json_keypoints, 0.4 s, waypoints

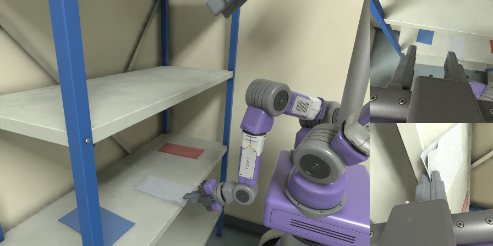R 413 112 626, 90 -4 -44, 44 -2 90, 4. L 249 361 1230, 74 -3 -67, -4 -100 0, 45. Camera 96 833 1179, 40 -86 -32, -90 -43 2
{"right": {"points": [305.0, 117.1, 678.2, 407.7, 112.5, 615.2, 418.0, 112.0, 636.5]}, "left": {"points": [159.6, 364.4, 1310.1, 247.4, 328.3, 1229.8, 249.8, 393.3, 1229.5]}}

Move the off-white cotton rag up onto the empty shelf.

{"right": {"points": [306.3, 116.1, 681.7, 408.5, 111.0, 618.3, 417.6, 110.6, 636.1]}, "left": {"points": [161.8, 364.7, 1309.9, 249.4, 328.6, 1229.4, 251.8, 393.6, 1229.1]}}
